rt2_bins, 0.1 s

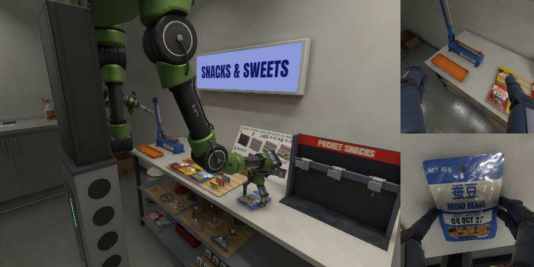R 531 -246 16, -6 0 -100, -15 -99 1, 99, tips 0 -59 146, 12 58 146, -12 57 146. L 340 499 390, 71 41 -57, 50 -87 0, 126, tips 0 75 145, 12 -74 147, -12 -74 147. Base. Camera -251 -698 591, 66 71 -26, 73 -68 -1

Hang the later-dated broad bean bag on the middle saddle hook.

0 128 128 142 128 128 128 88 128 128 128 128 129 128 128 128 128 128 128 128 128 128 128 0 128 128 128 128 128 128 128 128 128 128 128 128
